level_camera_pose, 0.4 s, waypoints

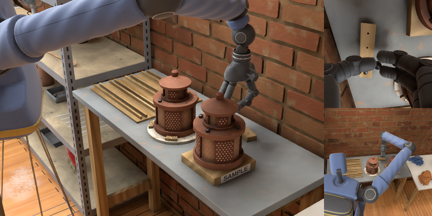R 242 717 1408, -3 100 -1, -91 -3 -42, 3, tips 0 -15 159, 15 7 158, -15 14 161. Base. Camera 826, -1 45 89, 100 3 0
R560679602497600499409497458003t500500500i500500500m500500500 B500500500

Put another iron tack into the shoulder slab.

R527663594497600497429496430000t500505497m500493497
